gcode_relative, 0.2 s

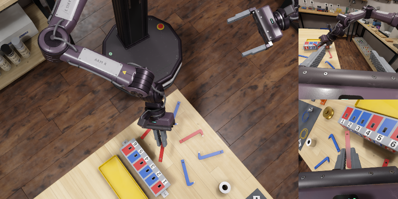R 666 -299 960, 67 -20 -72, -63 -67 -40, 11. L 538 59 1195, -22 -95 -20, -98 20 9, 110. Camera 821 -444 2108, -26 16 -95, 52 85 0

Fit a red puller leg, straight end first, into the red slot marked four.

T1 G91 G1 X-0.1 Y-5.8 Z11.2 A6.2 B-1.8 C-5.1 S0.0
